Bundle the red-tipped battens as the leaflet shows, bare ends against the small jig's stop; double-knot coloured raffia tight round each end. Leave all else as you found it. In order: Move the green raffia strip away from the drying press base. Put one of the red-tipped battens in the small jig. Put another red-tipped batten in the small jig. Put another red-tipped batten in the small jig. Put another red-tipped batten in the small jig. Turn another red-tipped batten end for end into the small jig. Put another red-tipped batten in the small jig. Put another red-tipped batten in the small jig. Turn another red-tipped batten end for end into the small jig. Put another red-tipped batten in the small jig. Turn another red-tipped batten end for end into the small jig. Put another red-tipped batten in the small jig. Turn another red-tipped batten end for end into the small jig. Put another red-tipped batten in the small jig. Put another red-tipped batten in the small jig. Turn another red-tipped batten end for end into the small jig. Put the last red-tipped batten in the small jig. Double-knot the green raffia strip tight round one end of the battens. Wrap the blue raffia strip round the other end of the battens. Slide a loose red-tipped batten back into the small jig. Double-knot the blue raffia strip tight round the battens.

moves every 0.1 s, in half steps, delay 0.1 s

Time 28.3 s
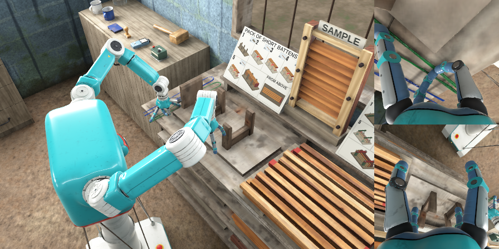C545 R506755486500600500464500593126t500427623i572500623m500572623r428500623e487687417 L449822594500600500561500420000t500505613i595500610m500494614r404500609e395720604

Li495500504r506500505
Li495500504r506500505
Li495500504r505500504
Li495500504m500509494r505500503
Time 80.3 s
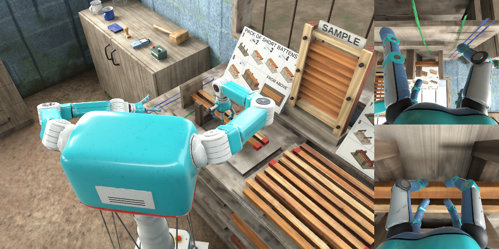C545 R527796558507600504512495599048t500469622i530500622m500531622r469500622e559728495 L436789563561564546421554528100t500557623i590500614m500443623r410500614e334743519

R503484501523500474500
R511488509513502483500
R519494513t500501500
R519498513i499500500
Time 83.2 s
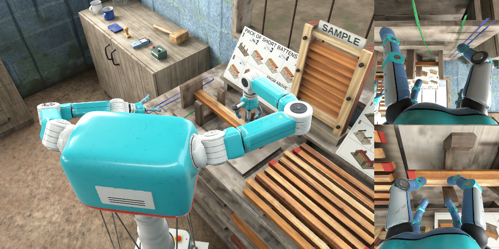C545 R555769527500600501513499599057t500465623i535500623m500535623r465500623e584707461 L436789563561564546421554528100t500557623i590500614m500443623r410500614e334743519

R566516391
R561524388
R559528389
R556530387
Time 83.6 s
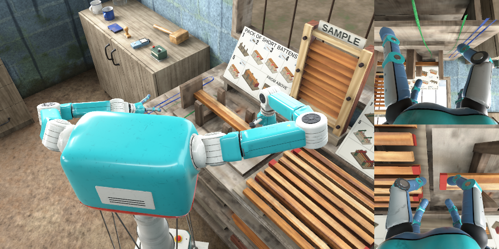C545 R570773504500600501513499599057t500465623i535500623m500535623r465500623e587696437 L435789563561564546421554528100t500557623i590500614m500443623r410500614e334743519

R554530388
R556530387
R556530387
R551526385e472458459
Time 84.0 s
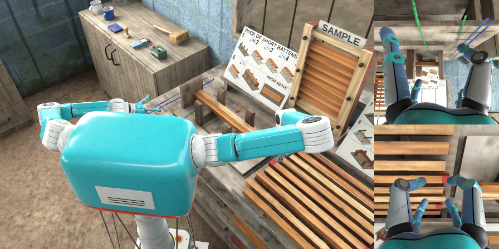C545 R580779482501600500513500599057t500465623i535500623m500535623r465500623e581683421 L435789563561564546421554528100t500557623i590500614m500443623r410500614e334743519

R544522383
R537518379
R531514374
R532508376500500500500
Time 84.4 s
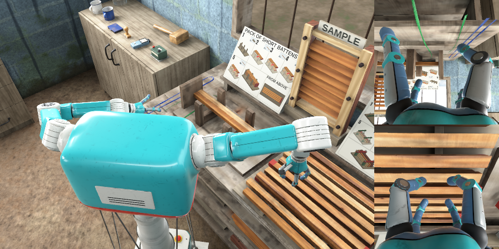C545 R591785453500600500513500599057t500465623i535500623m500535623r465500623e575674413 L435789563561564546421554528100t500557623i590500614m500443623r410500614e334743519

R534506384
R523502427
R507500475
hold
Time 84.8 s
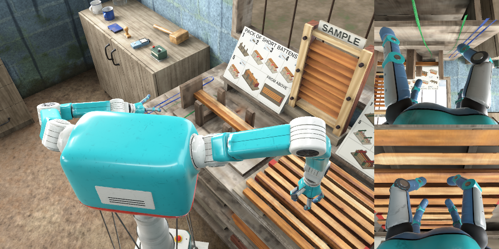C545 R597787430500600501513499599057t500465623i535500623m500535623r465500623e570670407 L435789563561564546421554528100t500557623i590500614m500443623r410500614e334743519

hold
R500498500
hold
R504518492
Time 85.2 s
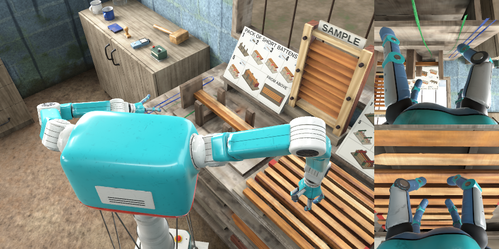C545 R597787430500600500513500599057t500465623i535500623m500535623r465500623e570670407 L435789563561564546421554528100t500557623i590500614m500443623r410500614e334743519

R509556482
R510570480
R505556490
R499534496
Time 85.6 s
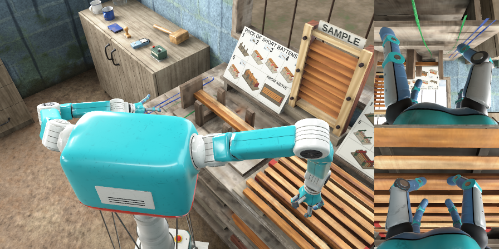C545 R598797427500600500513500599057t500465623i535500623m500535623r465500623e576677411 L436789563561564546421554528100t500557623i590500614m500443623r410500614e334743519

R496520495
R496512495
R496510495
R497506497
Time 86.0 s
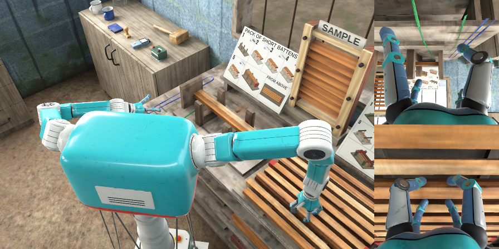C545 R598803426500600500513500599057t500465623i535500623m500535623r465500623e579681414 L435789563561564546421554528100t500557623i590500614m500443623r410500614e334743519

hold
Rm500500501
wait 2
Rt500508500i492500500m500492500
R499500498t500512500i488500500m500487499
